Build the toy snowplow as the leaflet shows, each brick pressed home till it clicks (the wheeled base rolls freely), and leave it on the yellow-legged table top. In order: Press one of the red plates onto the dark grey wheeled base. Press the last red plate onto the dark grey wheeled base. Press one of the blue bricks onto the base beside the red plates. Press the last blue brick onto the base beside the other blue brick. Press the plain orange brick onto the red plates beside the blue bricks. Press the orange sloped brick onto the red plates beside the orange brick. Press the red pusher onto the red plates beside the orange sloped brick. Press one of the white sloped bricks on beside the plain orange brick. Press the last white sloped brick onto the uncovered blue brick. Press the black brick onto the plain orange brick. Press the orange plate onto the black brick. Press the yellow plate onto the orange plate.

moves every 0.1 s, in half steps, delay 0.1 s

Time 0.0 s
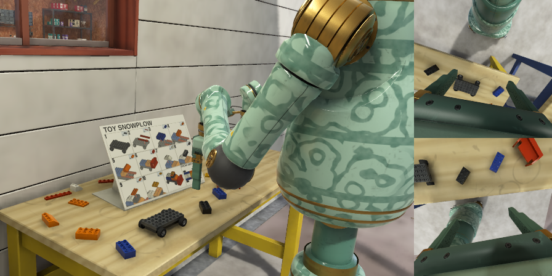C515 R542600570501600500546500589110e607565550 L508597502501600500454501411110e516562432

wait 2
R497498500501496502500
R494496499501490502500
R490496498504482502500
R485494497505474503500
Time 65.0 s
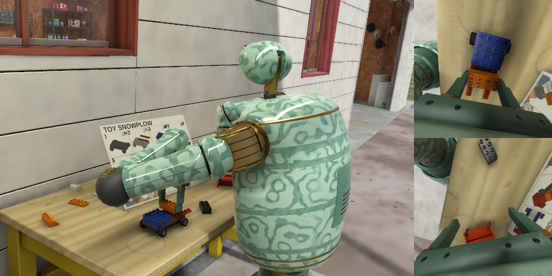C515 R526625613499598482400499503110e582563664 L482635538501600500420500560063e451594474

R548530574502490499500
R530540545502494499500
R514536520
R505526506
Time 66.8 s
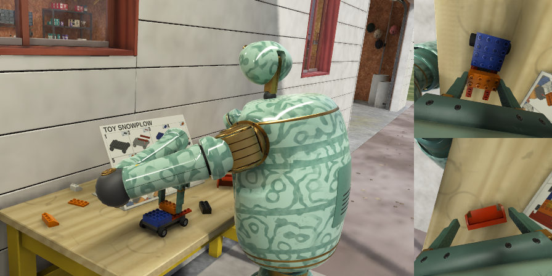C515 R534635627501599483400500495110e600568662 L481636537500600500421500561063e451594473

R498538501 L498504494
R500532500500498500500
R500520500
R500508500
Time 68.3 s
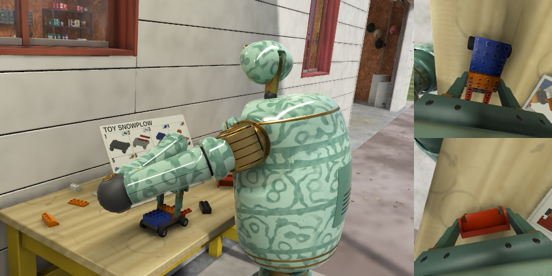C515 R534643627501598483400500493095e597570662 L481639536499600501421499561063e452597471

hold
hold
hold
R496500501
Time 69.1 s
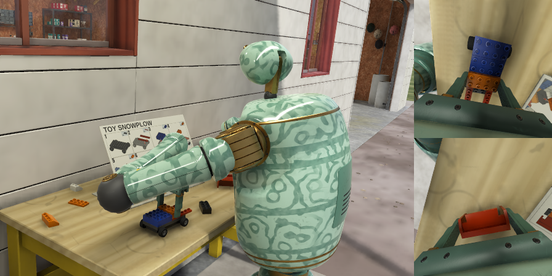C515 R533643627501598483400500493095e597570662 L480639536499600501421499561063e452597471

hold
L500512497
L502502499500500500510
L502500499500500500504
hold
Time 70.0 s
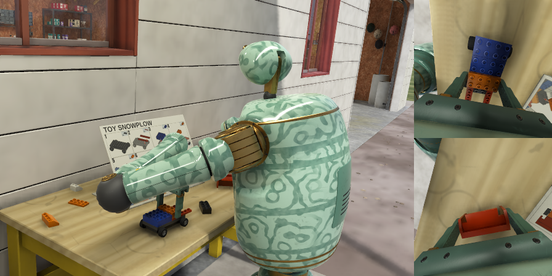C515 R533643627501598483400500493095e597570662 L481639536499600501421499561071e452596471

L477444498500502500500e486460499
L452432493500504500503e486454483
L417450491500506500500
L389480488500508500500
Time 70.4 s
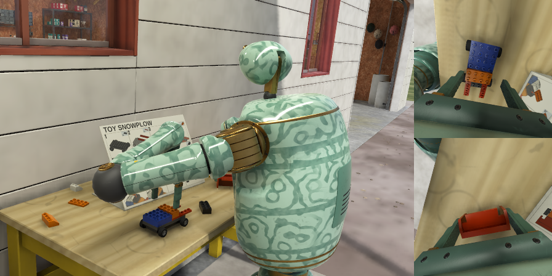C515 R533643627501598483400500493095e597570662 L476629536499600501422499562083e449589470

L372502484500510500500
L368512482498510501500e512522474
L369514483498508501500e509524492
L371514485498508501500e507522505
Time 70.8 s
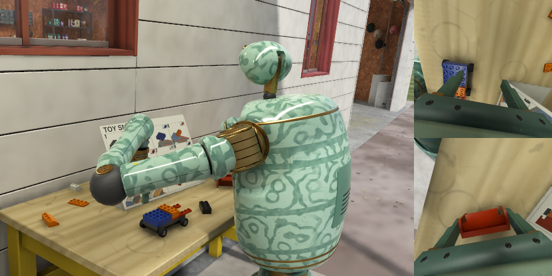C515 R533643627501598483400500493095e597570662 L451627533500600501426499567083e451589463

L369516483498510501500e504520517
L369516483498510501500e501520530
L369516483500510503500
L371516485500508503500
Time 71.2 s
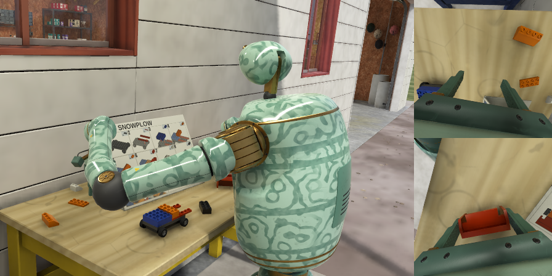C515 R533643627501598483400500493095e597570662 L424630530501600500431500572083e451593466

L372518486500508503500
L382522486498508501500
L413534489
L444542492498504504500
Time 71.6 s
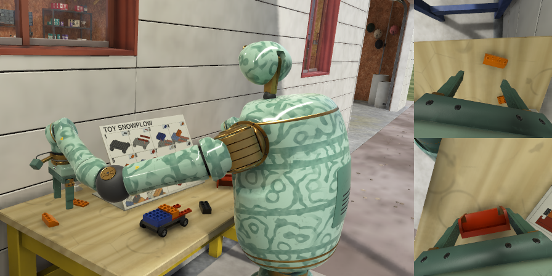C515 R533643627501598483400500493095e597570662 L398633528501600501435500576083e450593480

L473538496
L492526499
L500516500
hold
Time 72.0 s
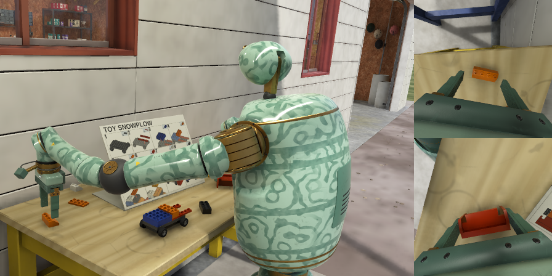C515 R533643627501598483400500493095e597570662 L390640527500600500436500577083e450592486

hold
hold
hold
L500506503
L498516504
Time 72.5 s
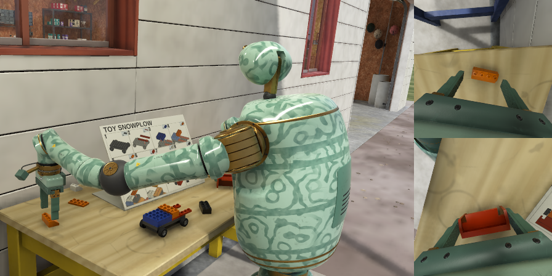C515 R533643627501598483400500493095e597570662 L390641527499600500436500577083e450592486

L498526507
L498532504
L501528502502498499500
L502518499
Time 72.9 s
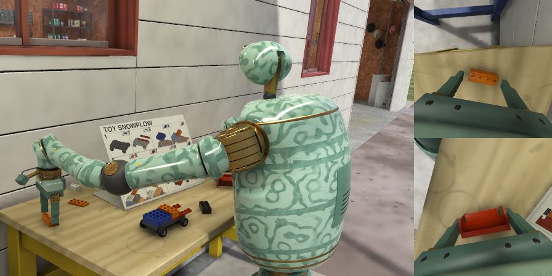C515 R533643627501598483400500493095e597570662 L390646528500600500436500577083e450593488

L500508500500500500500
hold
hold
L502498499500500500467
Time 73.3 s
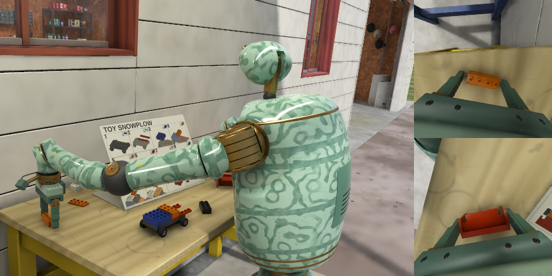C515 R533643627501598483400500493095e597570662 L390649528500600500436500577083e451594489

hold
hold
hold
hold
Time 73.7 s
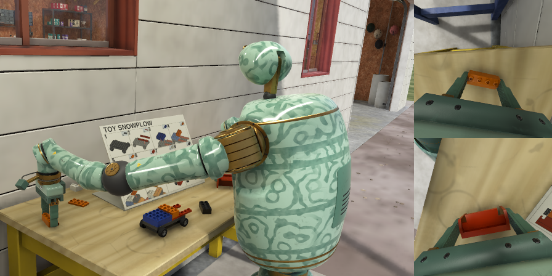C515 R533643627501598483400500493095e597570662 L390649528500600500436500577063e451594489

hold
L500484500
L506470501
L531456506500498500500
L563454510500496500500
L592458514500494500500
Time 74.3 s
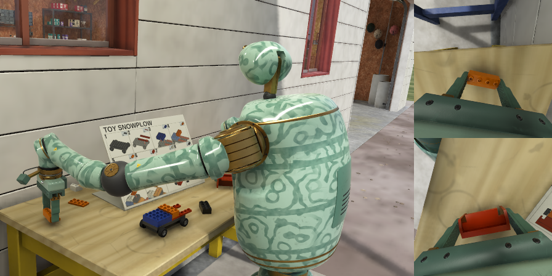C515 R533643627501598483400500493095e597570662 L392644529500600500435500576063e451594486

L613466518500494500500
L623472520500494497500
L626474521499492496500
L626476521499490496500
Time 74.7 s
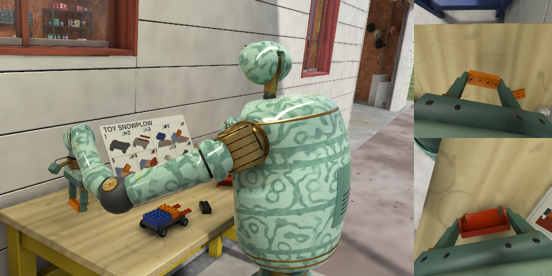C515 R533643627501598483400500493095e597570662 L413636532498600500432498574063e453599473

L626474521500492497500
L626474521500492497500
L626474521500492497500
L626474523500490497500
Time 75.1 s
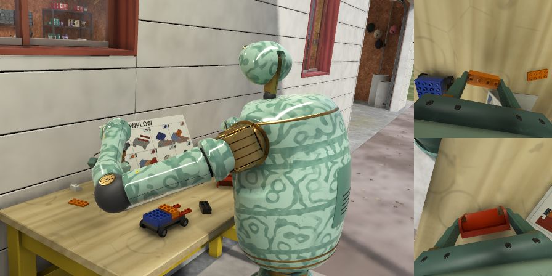C515 R533643627501598483400500493095e597570662 L439631536498600500428499569063e452594467

L624474522500490497500
L626474521500492497500e486470540
L626480521500492497500e488476554
L622498522500494497500e493488563
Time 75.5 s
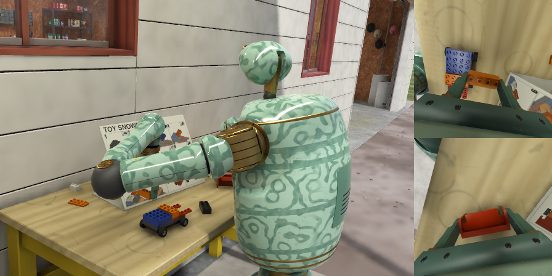C515 R533643627501598483400500493095e597570662 L465625540499600500424499565063e449588472

L606520519500494497500e501506561
L569542511e511532538
L529554504e516550510
L508546501
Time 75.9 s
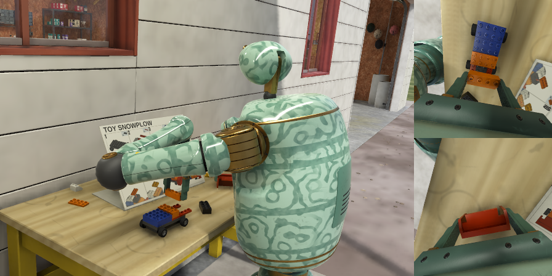C515 R533643627501598483400500493095e597570662 L485629544499600500421499561063e449589483

L503528500500498500500
L500512500
hold
hold
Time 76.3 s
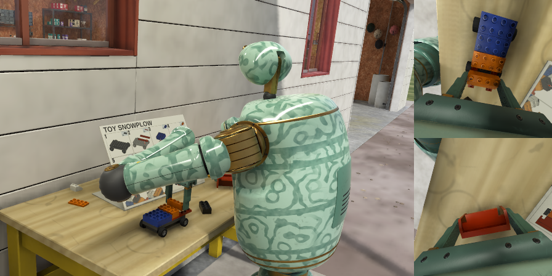C515 R533643627501598483400500493095e597570662 L486636544500600500420500561063e451595483

hold
hold
L496504495
L492508491500502500500
L492506491
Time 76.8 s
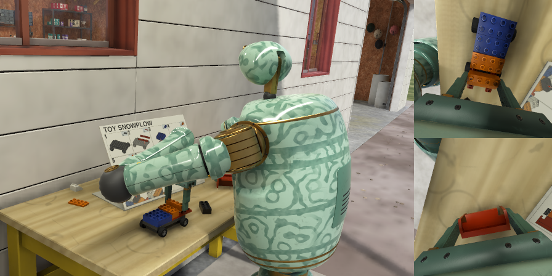C515 R533643627501598483400500493095e597570662 L486636543500600500421500561063e451595482

L495504494
hold
hold
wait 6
L503506497
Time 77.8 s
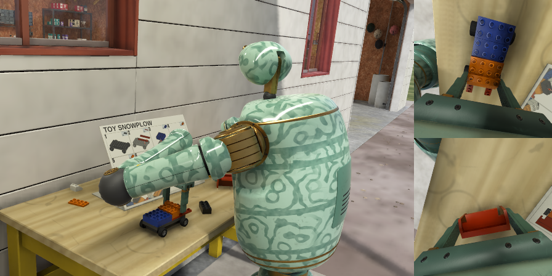C515 R533643627501598483400500493095e597570662 L485637542500600500421500561063e451596480

L505514496
L503522497
L502526499497500500500
L500524500
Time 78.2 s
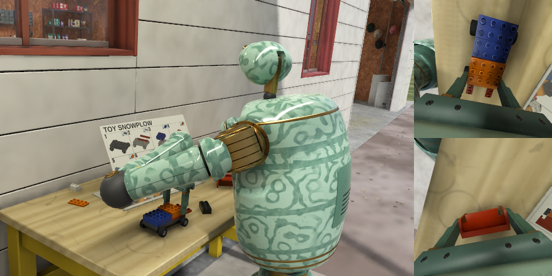C515 R533643627501598483400500493095e597570662 L485639542500600500421500561063e452598479

hold
hold
hold
L500512497
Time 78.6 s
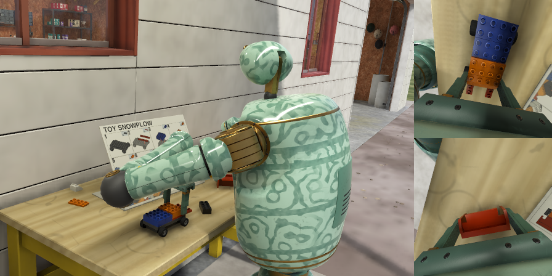C515 R533643627501598483400500493095e597570662 L485639542500600499421500561063e452598480

L502502499500500500510
L503500500500500500504
hold
hold
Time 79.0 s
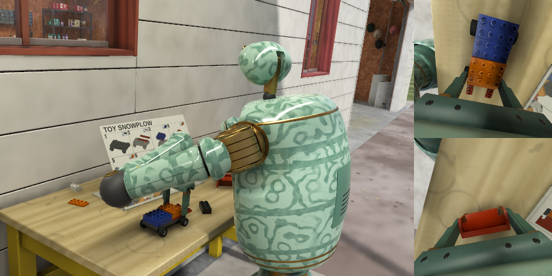C515 R533643627501598483400500493095e597570662 L485639542500600499421500561067e451597480

R502498499 L500496500500500500513
R502486499 L500484500
R498472494 L500468500502500499500e493482501
R484462472500506500500 L500444500514500491500e495486475
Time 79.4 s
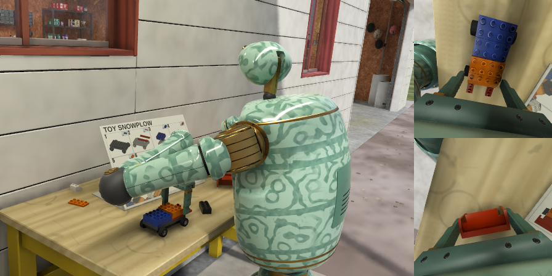C515 R533641627501599483400500493095e597570662 L485637542500600499421500561080e451596480

R470462442500512500500 L499430496527500480460
R453472415500520500500e411486511 L487440477540500467460
R444484398500524500500 L472464463546500462460
R441488393500528500500 L472500463538500471460
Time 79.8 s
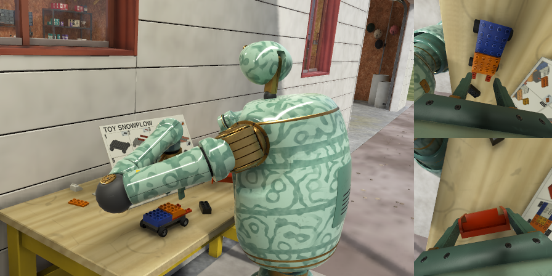C515 R525635614499599483400500504095e587568664 L484625540517596521421501561040e452596468

R441490391501530502500 L481528477526500484461
R441492393500532503500 L492534491512500493500
R438492390498534501500 L496526495
R438492390498534501500 L500512497
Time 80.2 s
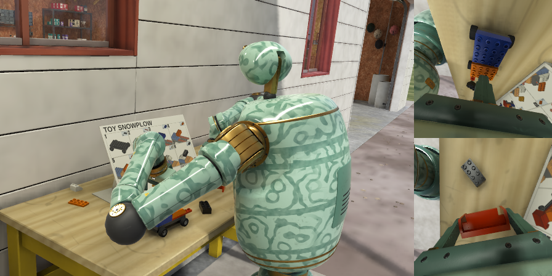C515 R513633591496599484403500526095e558566661 L480629536528589536421500561000e463605449

R440492389498532501500
R441490391500530503500
R439490392500530503500
R439494392500530503500
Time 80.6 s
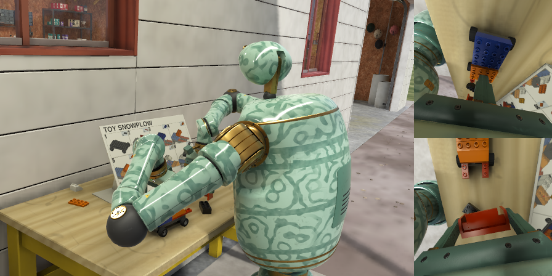C515 R501631568492599486412500547095e531562646 L480630536528589536421500561000e464606448

R444500401498526501500
R457516426498518501500
R474530456498510501500
R488530482
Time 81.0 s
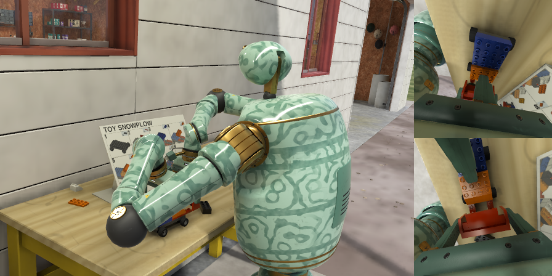C515 R491633550490599487420500560095e514560627 L480630536527589536421500561000e464606448

R495522494498502501500
R500512500
hold
hold
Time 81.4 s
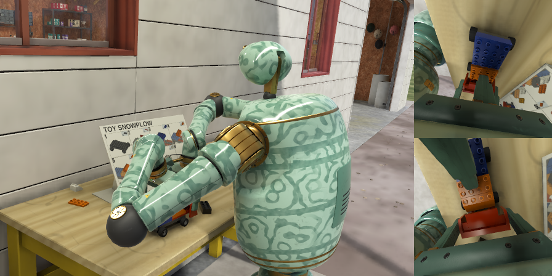C515 R490637549489599486421500561095e513564624 L480630536528589536421500561000e464606448

R500500500
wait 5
R503498500
hold
hold
hold
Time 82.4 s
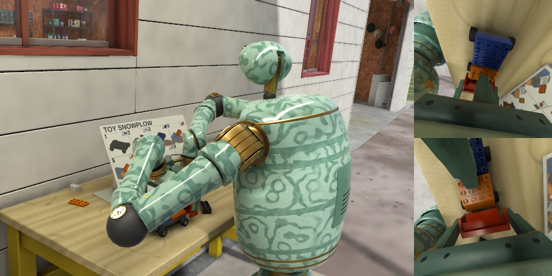C515 R490637549489599486421500561095e513564624 L480630536528589536421500561000e464606448

L503504503
L505510503
L504512502
L503512500
L501512502e510514502
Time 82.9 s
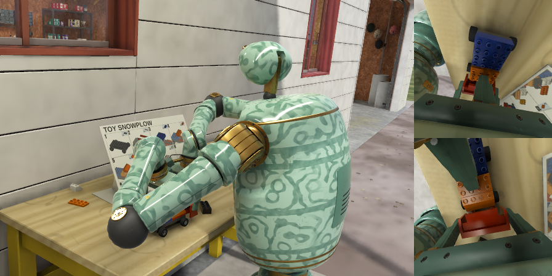C515 R490637549489599486421500561095e513564624 L481632536528589536421500561000e464607449

L501514502
L500520500
L499524498
hold
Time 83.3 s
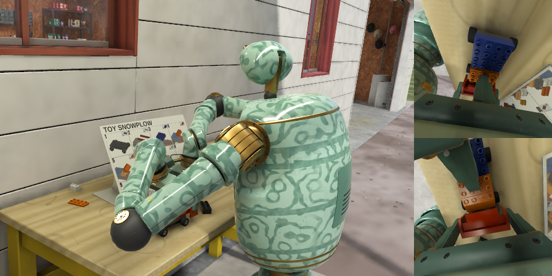C515 R490637549489599486421500561095e513564624 L481633537528589537421499561000e466609449

L499526498
hold
hold
hold
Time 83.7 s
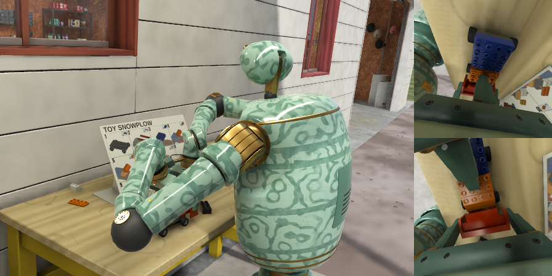C515 R490637549489599486421500561095e513564624 L481633537528589537421499561000e466609448

R499512498
R499520498498500501500
R500516500
hold
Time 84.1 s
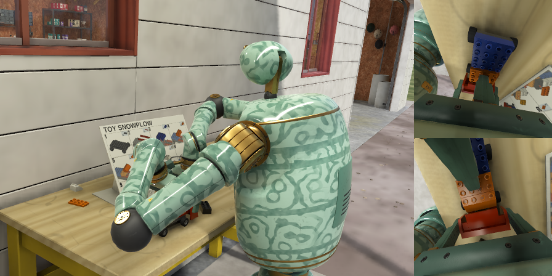C515 R490639548489598486421500561095e513566624 L481633537528589537421499561000e466609448

hold
hold
R497500500
hold
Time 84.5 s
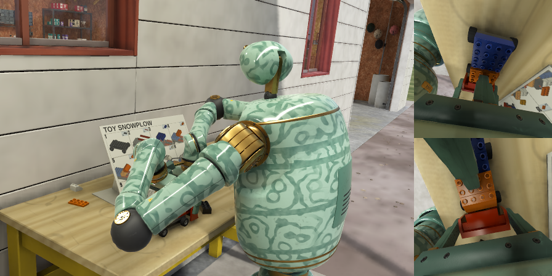C515 R491640549489598486421500561095e513567624 L481633537528589537421499561000e466609448

hold
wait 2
R497500500
R494500499
hold
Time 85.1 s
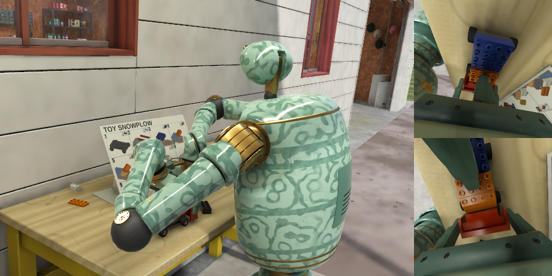C515 R490640548489598486421500561095e513567624 L481633537528589537421499561000e466609448

hold
hold
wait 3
R498508501
R499518498
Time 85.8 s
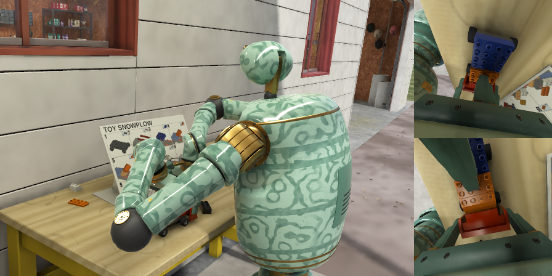C515 R490640548489598486421500561095e513567624 L481633537528589537421499561000e466609448

R497522500
R499522498
R498520501500500500500
hold
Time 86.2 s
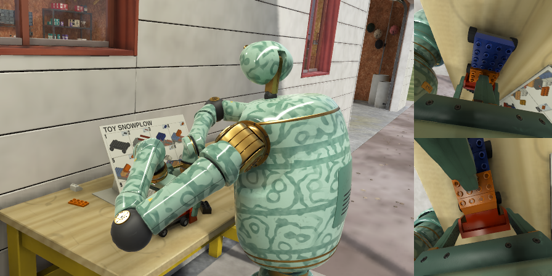C515 R490642548489598485421501561095e513569624 L481633536528589537421499561000e466608448

hold
R498510501
R498502501500500500510 L500524500
R499502498500500500504 L500514500498500501500
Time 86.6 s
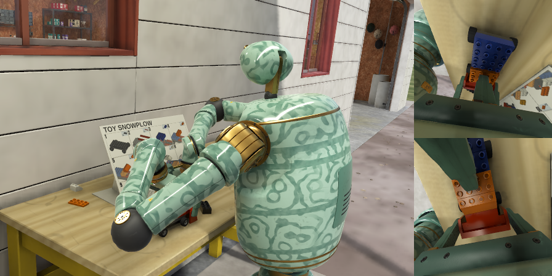C515 R490642548489598485421501561095e513569624 L481633537528589537421499561000e466609448

R499498498500500500505 L500500500
R498488501 L498488501
R501476504 L494476505497500503540
R510460515 L472474510481500515540
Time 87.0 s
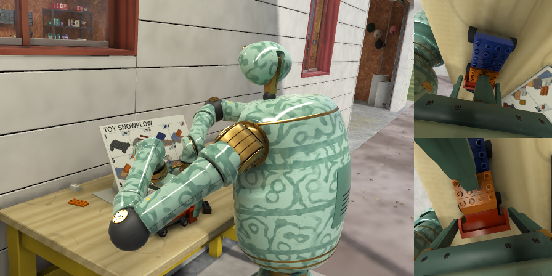C515 R490642548490598485421501561110e513568624 L480632537528589536421500561000e465608449

R520448530500500500460 L450480515465500526537
R526440551500500500460 L442484517454500533500
R533446559500500500460 L446486516457500533500
R527484545500500500477 L459488510469500525500
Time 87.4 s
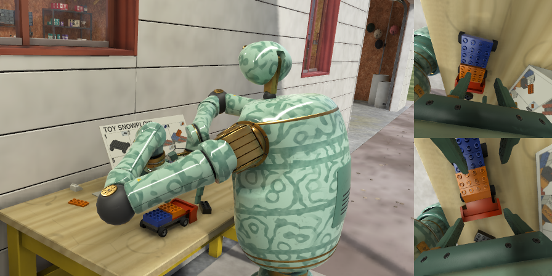C515 R493632555489598485421501561075e517560631 L472628539513598517421500561052e454597462

R517528527 L474492506481500515500
R507542512 L486498501491500508500
R502528506
R501512502
